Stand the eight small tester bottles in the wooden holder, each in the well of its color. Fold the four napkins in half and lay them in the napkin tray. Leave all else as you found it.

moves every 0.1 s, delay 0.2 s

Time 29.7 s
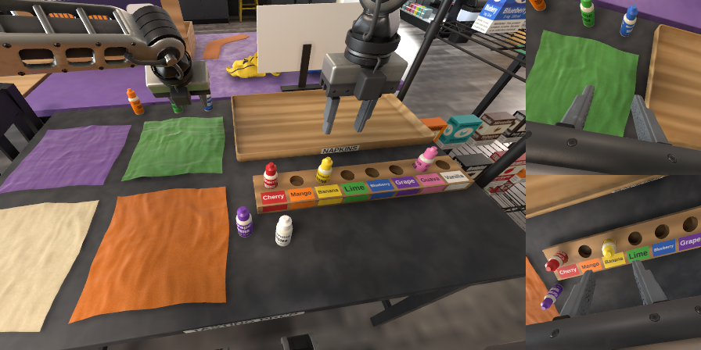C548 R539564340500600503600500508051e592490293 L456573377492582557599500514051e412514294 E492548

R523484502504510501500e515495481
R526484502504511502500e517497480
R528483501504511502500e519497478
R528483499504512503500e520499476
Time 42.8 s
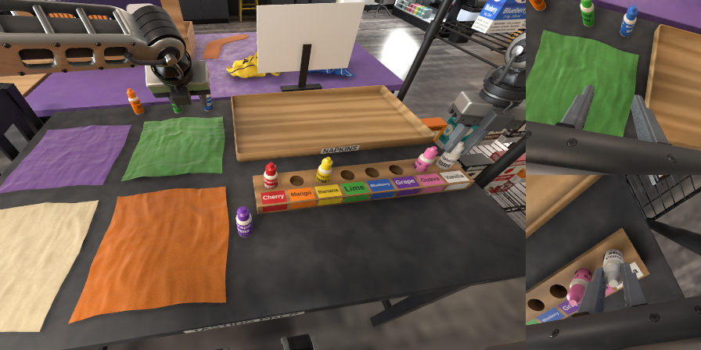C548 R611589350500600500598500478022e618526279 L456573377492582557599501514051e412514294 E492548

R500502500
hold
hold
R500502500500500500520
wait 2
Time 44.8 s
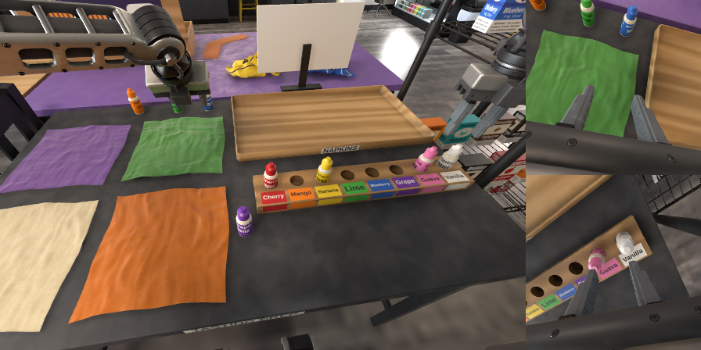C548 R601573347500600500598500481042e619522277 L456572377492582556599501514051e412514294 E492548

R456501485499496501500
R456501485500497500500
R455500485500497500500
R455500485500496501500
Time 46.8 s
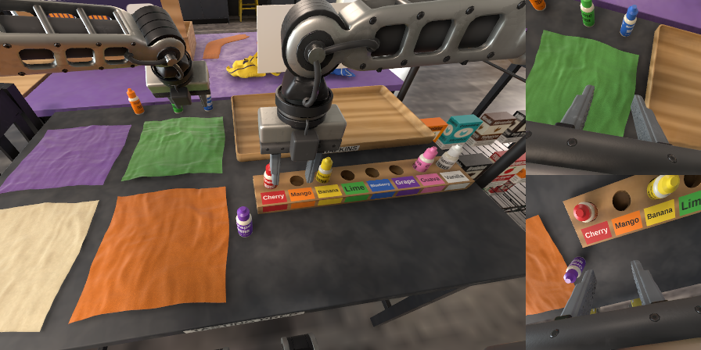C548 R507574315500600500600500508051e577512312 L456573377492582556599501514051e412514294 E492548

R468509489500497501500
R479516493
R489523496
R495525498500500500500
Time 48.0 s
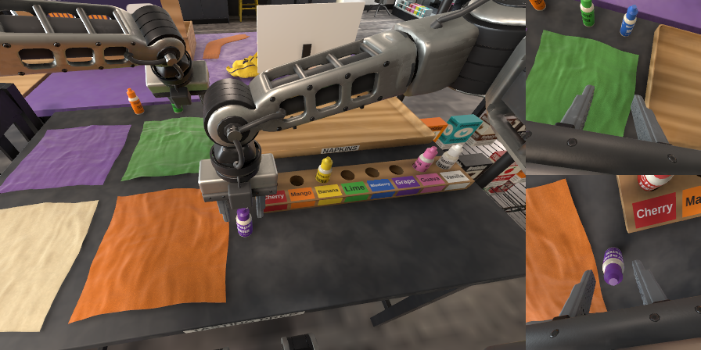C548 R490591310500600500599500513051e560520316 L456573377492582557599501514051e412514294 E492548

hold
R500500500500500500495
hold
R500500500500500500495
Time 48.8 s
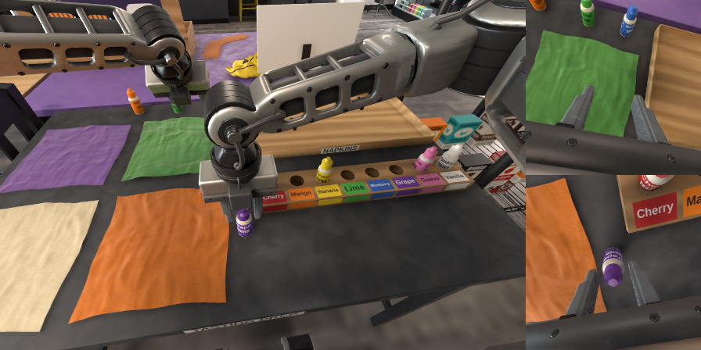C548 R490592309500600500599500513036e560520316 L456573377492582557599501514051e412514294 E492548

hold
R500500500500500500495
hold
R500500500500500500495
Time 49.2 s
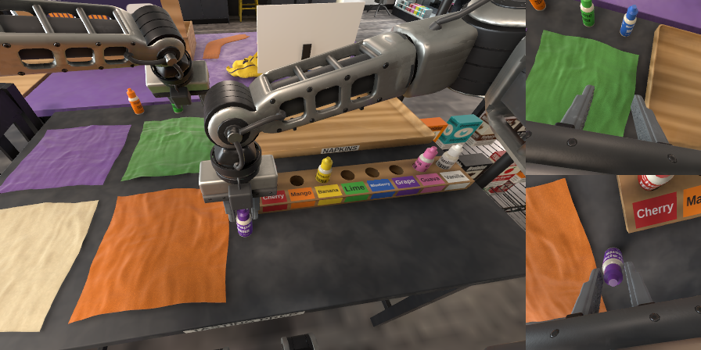C548 R490592309500600500599500513026e560520316 L456573377492582557599501514051e412514294 E492548

hold
R500500500500500500495
hold
R500500500500500500495
R500500500500500500504
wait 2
R500496500
R500490500
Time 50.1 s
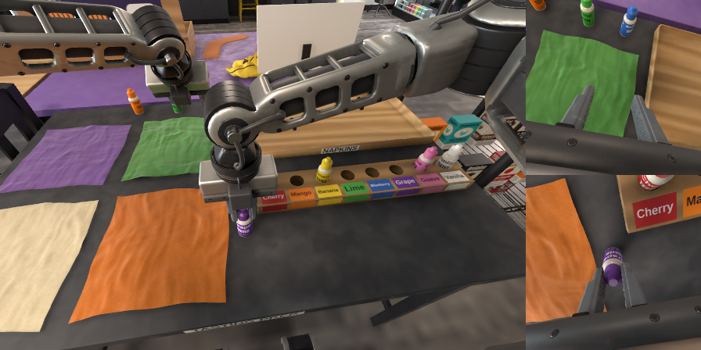C548 R490592309500600500599500513022e560520316 L456573377492582557599501514051e412514294 E492548

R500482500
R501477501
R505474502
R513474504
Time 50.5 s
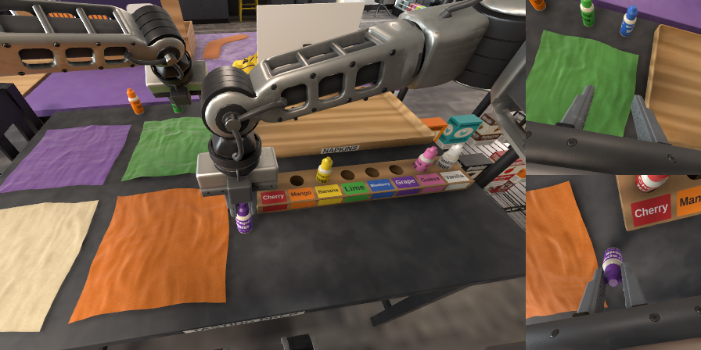C548 R490585309500600500599500513022e561517316 L456573377492582557599501514051e412514294 E492548

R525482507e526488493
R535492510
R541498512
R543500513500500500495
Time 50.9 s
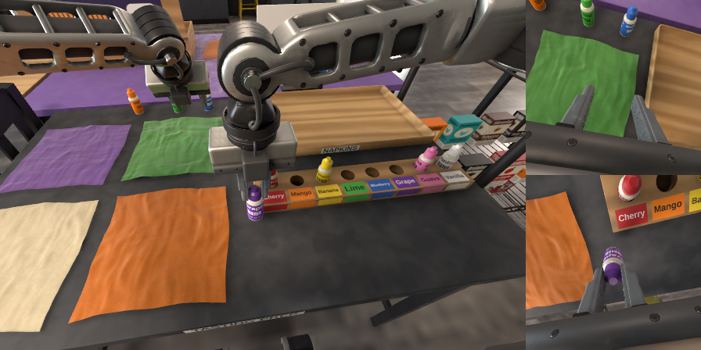C548 R500577312500600500599500513016e571512313 L456572377492582556599500514051e412514294 E492548

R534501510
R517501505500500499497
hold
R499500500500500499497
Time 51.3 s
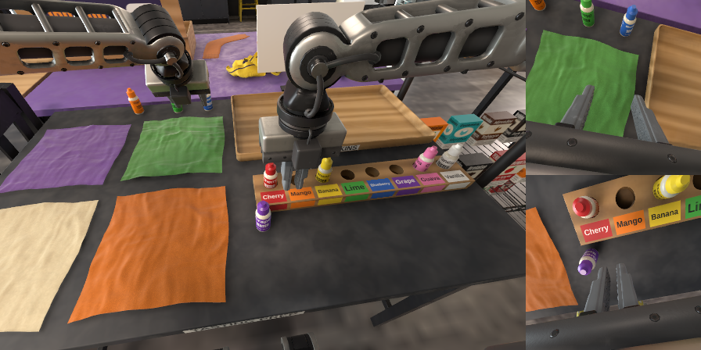C548 R513577316500600500599500513007e585514309 L456572377492582557599501514051e412514294 E492548

R500500500500500500500
R499500500500500501518
R495500499
R490499497500500500540
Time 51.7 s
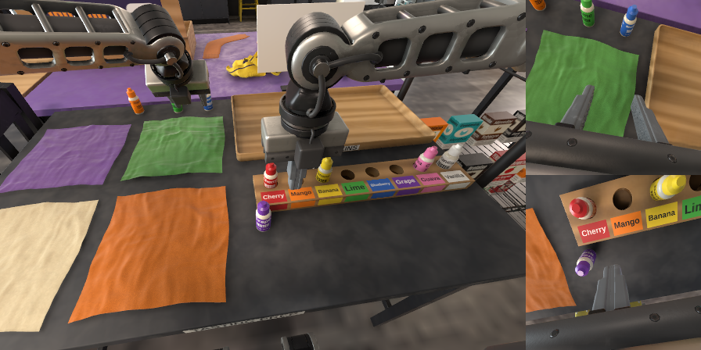C548 R513577316500600500599500513012e585514309 L456572377492582557599501514051e412514294 E492548

R482499495500500499500
R477500494
R475504493
R478508494
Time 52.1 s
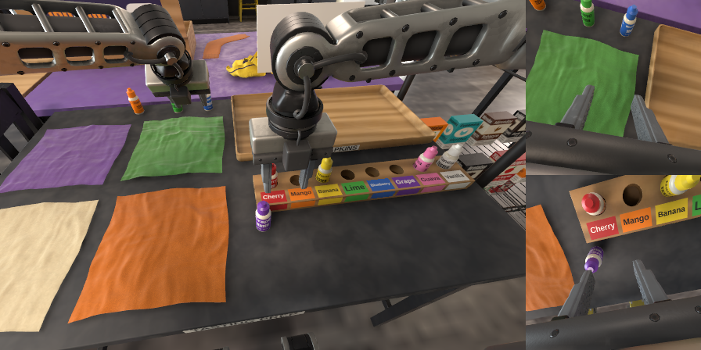C548 R506577314500600500599500513052e578513311 L456572377492582557599501514051e412514294 E492548

R485515495
R492521498
R496526499
R499527500
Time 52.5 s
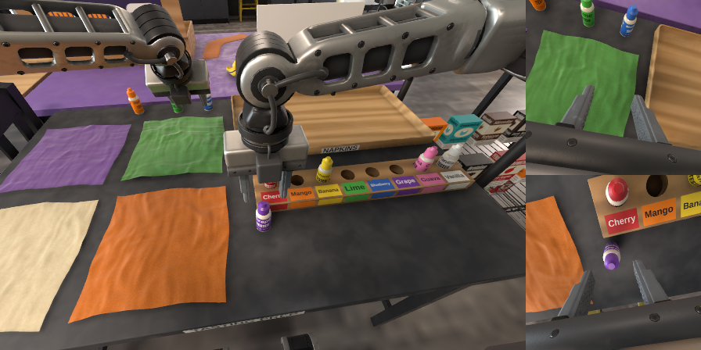C548 R499584312500600500599500513052e570516314 L456572377492582557599501514051e412514294 E492548

R500526500
R501523500e498508501
R500519500
R500514500
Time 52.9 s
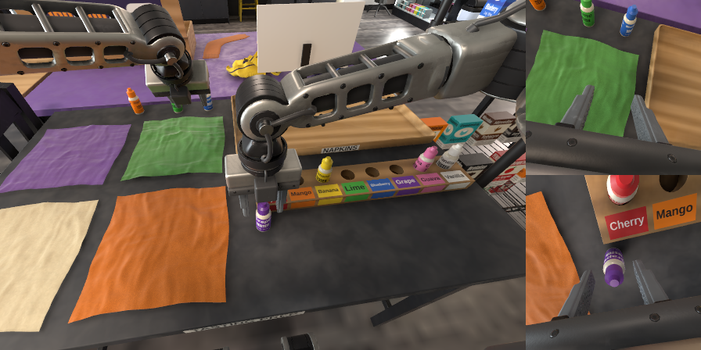C548 R499593312500600500599500513052e569521315 L456572377492582556599501514051e412514294 E492548

R500509500
R500506500
hold
R500500500
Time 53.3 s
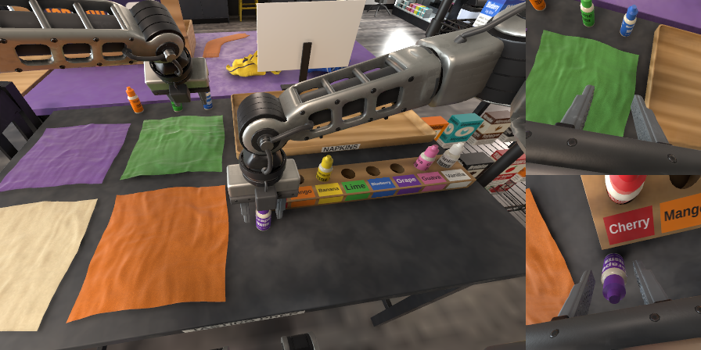C548 R499597312500600500599500513052e568523315 L456571377492582557599501514051e412514294 E492548

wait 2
R500500500500500500495
hold
R500500500500500500495
hold
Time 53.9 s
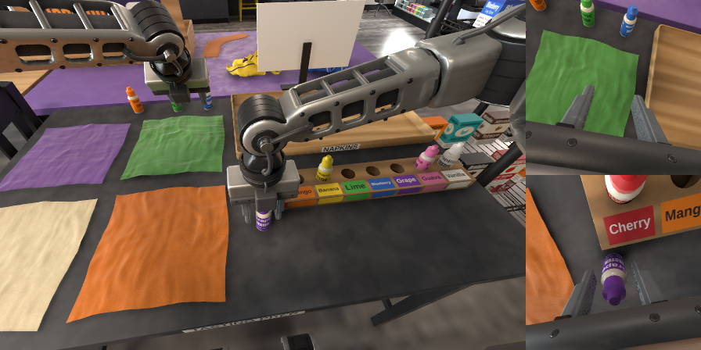C548 R499597312500600500599500513047e568523315 L456571377492582557599501514051e412514294 E492548

R500500500500500500495
hold
R500500500500500500495
hold
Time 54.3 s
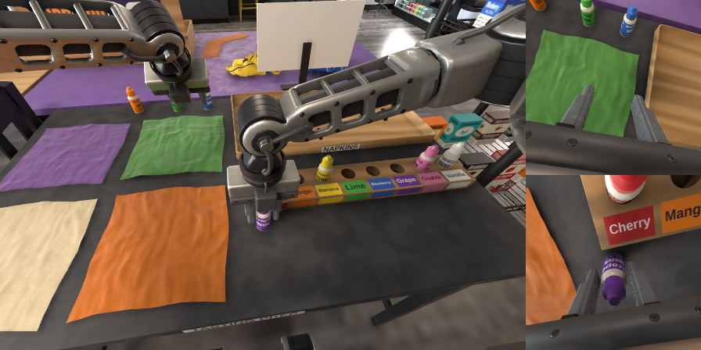C548 R499597312500600500599500513038e568523315 L456571377492582556599501514051e412514294 E492548

R500500500500500500495
hold
R500500500500500500495
hold
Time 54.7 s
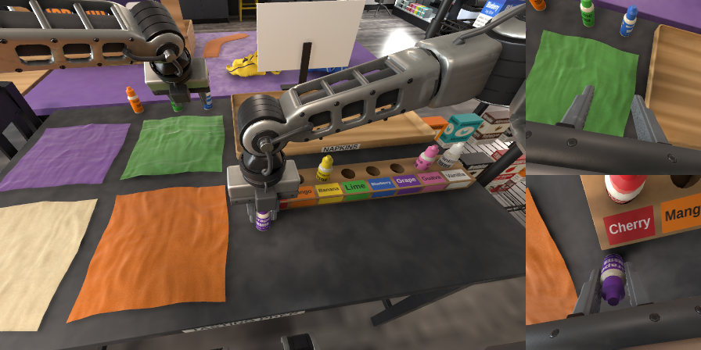C548 R499597312500600500599500513029e568523315 L456571377492582557599501514051e412514294 E492548

R500500500500500500495
R500500500500500500504
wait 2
R500497500
R500495500
R500490500
R500487500
R501482500
R502480500
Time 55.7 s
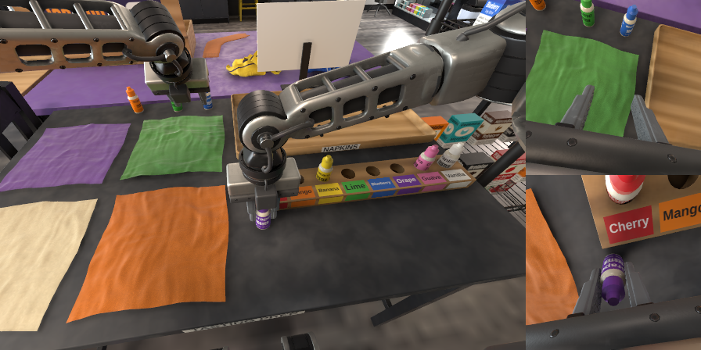C548 R499594312500600500599500513029e569521315 L456571377492582556599501514051e412514294 E492548

R507480502
R513484503
R522489506
R531495508
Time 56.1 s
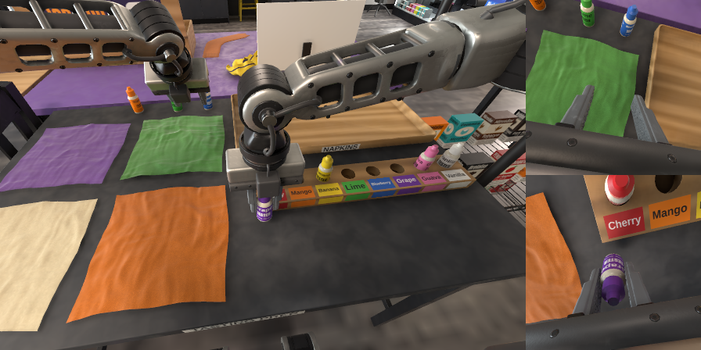C548 R501586313500600500599500513029e573517314 L456571377492582557599500514051e412514294 E492548

R536499509
R536500510e533500486
R536500510e533500484
R536500510e533502482
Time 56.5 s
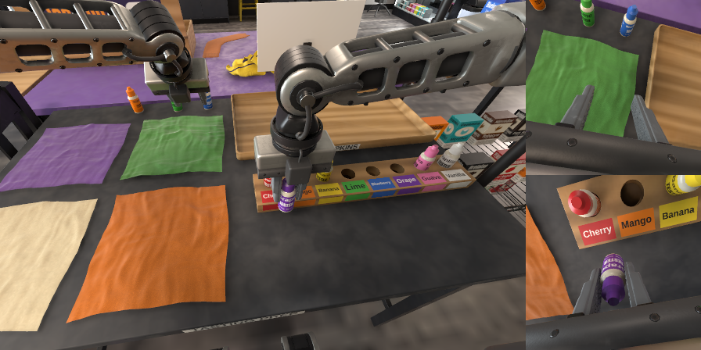C548 R514585316500600500599500513029e587517308 L456571377492582557599500514051e412513294 E492548

R537500509e529503481
R537500509e527503480
R536500509e526502479
R536500510
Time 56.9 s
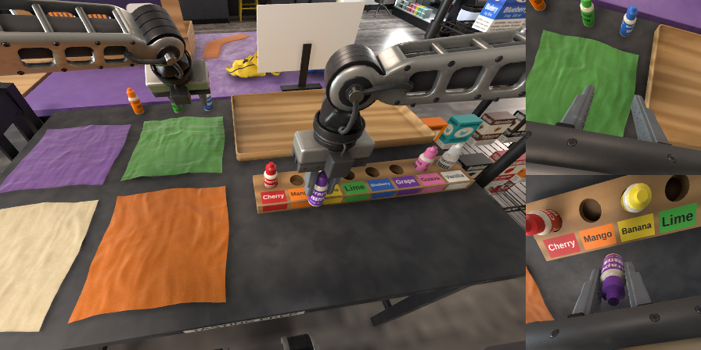C548 R530585320500600500599500513029e600519300 L456572377492582557599500514051e412514294 E492548

R536499510
R536500510
R535500512
R534500515
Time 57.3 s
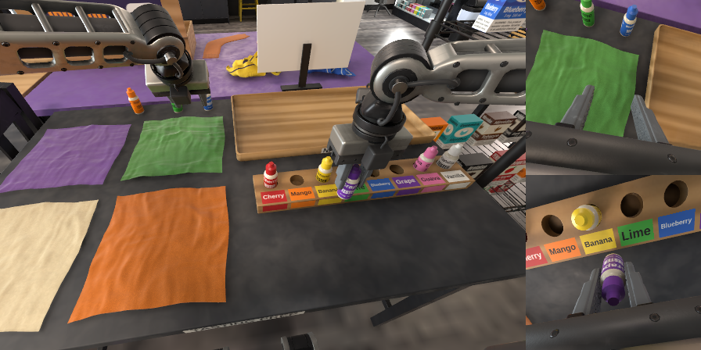C548 R545585324500600500599500513029e610521290 L456572377492582556599500514051e412514294 E492548

R533499518
R531500520
R530500522
R529500522
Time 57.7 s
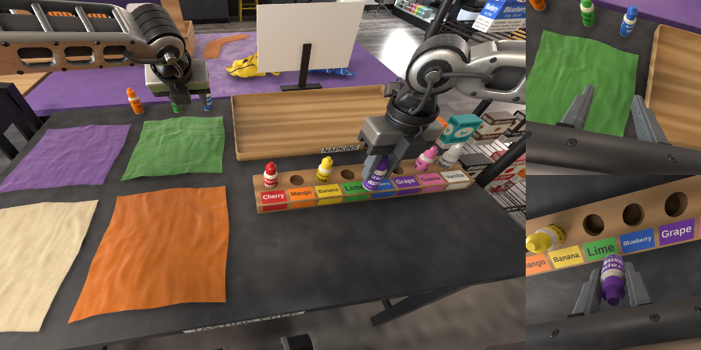C548 R561585332500600500599500513029e615523284 L456572377492582557599500514051e412514294 E492548

R527500521
R525500519e500499500
R522499517e499497501
R519500515
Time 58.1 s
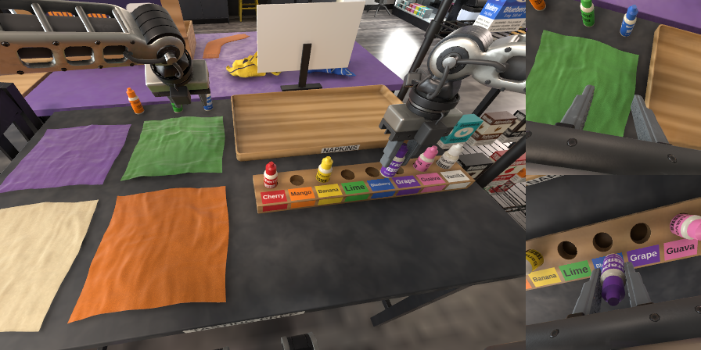C548 R572585340500600500599500513029e616523283 L456572377492582557599501514051e412514294 E492548

R515502512
R512503509
R507506505
R503508502
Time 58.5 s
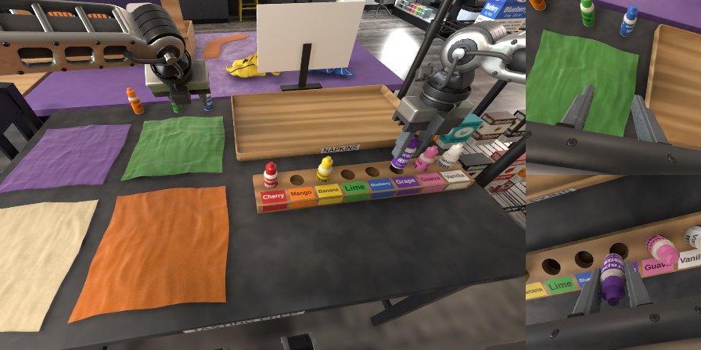C548 R579586345500600500599500513029e616523284 L456572377492582556599501514051e412514294 E492548

R500508500
R500505500
R500503500
hold
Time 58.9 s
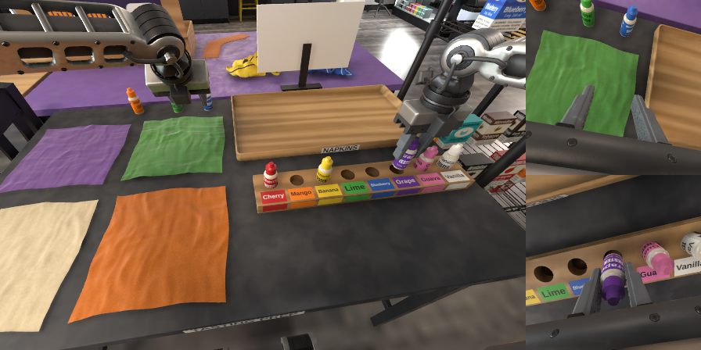C548 R581589346500600500599500513029e615524284 L456572377492582557599501514051e412514294 E492548

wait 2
R499500500
R499502500
R500504499
R500506499
